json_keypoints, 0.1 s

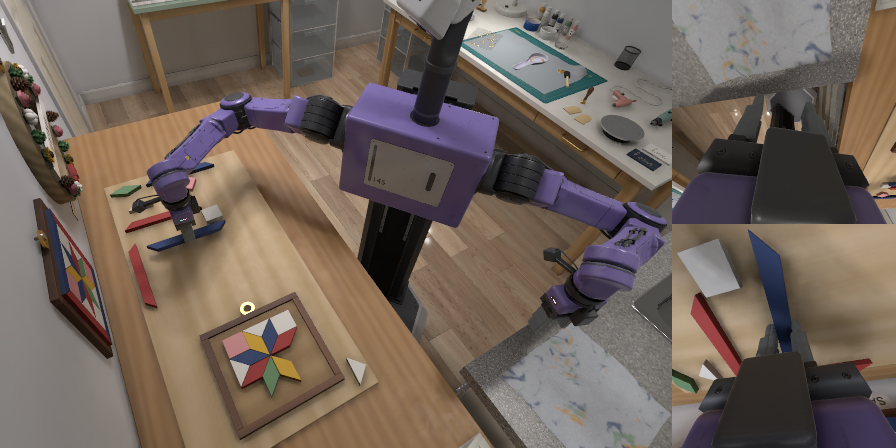R 363 -509 53, 1 0 -100, 64 77 1, 22. L 330 389 187, 0 0 -100, 53 -85 0, 55. Base. Camera 863 53 934, -61 -18 -77, -36 93 7
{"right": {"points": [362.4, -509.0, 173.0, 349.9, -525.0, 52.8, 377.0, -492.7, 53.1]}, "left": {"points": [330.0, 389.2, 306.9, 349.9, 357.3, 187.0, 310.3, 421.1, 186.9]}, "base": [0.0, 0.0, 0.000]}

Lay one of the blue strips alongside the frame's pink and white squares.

{"right": {"points": [387.9, -461.3, 194.5, 382.2, -469.0, 74.5, 395.4, -453.3, 74.6]}, "left": {"points": [330.2, 389.7, 306.7, 350.1, 357.7, 186.7, 310.5, 421.5, 186.7]}}
